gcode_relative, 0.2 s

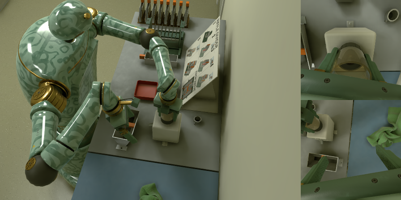R 420 -266 291, 40 6 -91, 30 -95 7, 110. L 530 -87 136, 1 3 -100, 97 -22 0, 57. Base. Camera 616 -855 1238, -13 60 -79, 98 18 -2

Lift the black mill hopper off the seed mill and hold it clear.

T2 G91 G1 X0.0 Y0.0 Z0.0 A-0.9 B-0.2 C25.6 S50.9
